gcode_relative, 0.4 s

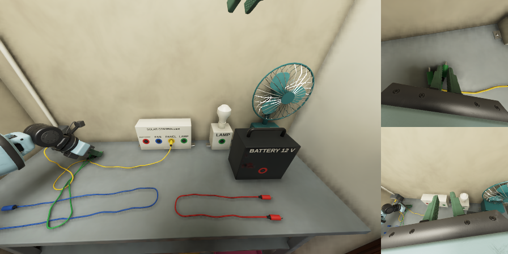R 545 -44 1356, 77 37 -51, 43 -90 0, 28. L 587 493 865, 49 -14 -86, -28 -96 0, 13. Base. Camera 215 11 1291, 83 10 -54, 12 -99 0

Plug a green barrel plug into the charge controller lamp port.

T2 G91 G1 X-12.8 Y2.1 Z22.7 A0.0 B0.0 C0.0 S0.3
